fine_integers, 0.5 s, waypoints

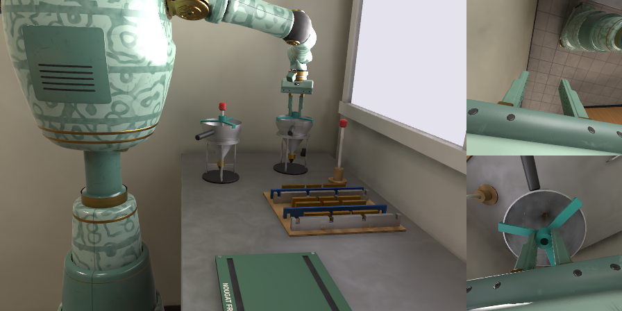R 426 -563 218, -3 1 -100, 15 99 0, 23. L 379 200 437, 0 0 -100, -98 -18 0, 50. Base. Camera -1045 -413 473, 96 5 -28, 6 -100 3
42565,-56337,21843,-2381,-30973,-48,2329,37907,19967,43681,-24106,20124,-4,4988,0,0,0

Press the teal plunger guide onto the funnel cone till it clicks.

42500,-56307,21938,-2337,-30932,-40,1441,37837,20097,43734,-24110,20116,-148,4988,-5,1,0
